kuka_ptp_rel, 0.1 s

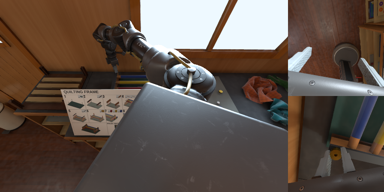R joints 86 41 -115 32 -72 22 31, 584 -591 129, 0 0 -100, -81 59 0, 23. L joints 135 33 -130 94 -76 35 142, 539 334 417, 0 0 -100, 0 -100 0, 110. Torso joints 863. Base. Head -64 53. Camera 83 -66 701, 26 -55 -80, -90 -44 0

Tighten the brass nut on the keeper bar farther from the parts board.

R: PTP_REL {A1 0.87, A2 0.76, A3 -1.50, A4 2.29, A5 1.01, A6 0.61, A7 13.29}
R: GRIP(0.0)
L: PTP_REL {A1 0.20, A2 -0.08, A3 -0.02, A4 -0.12, A5 -0.15, A6 0.21, A7 -0.14}
SET_torso({t1 -1.8})
